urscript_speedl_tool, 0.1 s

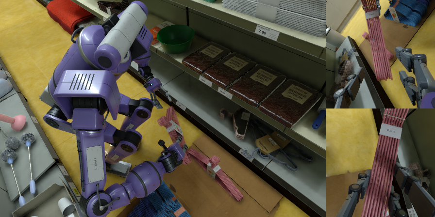R -37 1059 672, 19 62 76, 85 -50 19, 41. L -114 1050 989, 46 49 -74, -84 50 -20, 74. Camera 1340, -9 74 66, 99 11 0

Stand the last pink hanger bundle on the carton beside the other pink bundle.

speedl(in_tool([0.000, 0.000, 0.000, 0.00, 0.00, 0.00]), a=5) # right
rq_move(199) # right
speedl(in_tool([0.013, -0.003, 0.066, 0.00, 0.00, 0.00]), a=5) # left
rq_move(109) # left
